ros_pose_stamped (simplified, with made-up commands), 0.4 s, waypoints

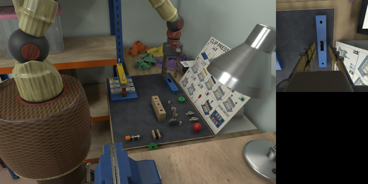R 631 213 29, 0 0 -100, 100 4 0, 48. Camera 309 -720 551, 13 83 -55, 99 -15 0
pose: {position: {x: 0.6313, y: 0.2127, z: 0.0286}, orientation: {x: 0.691, y: 0.723, z: -0.002, w: 0.001}}
gripper: {position: 0.0484}

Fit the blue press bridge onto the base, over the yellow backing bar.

pose: {position: {x: 0.6323, y: 0.2129, z: -0.0056}, orientation: {x: 0.691, y: 0.722, z: -0.002, w: 0.001}}
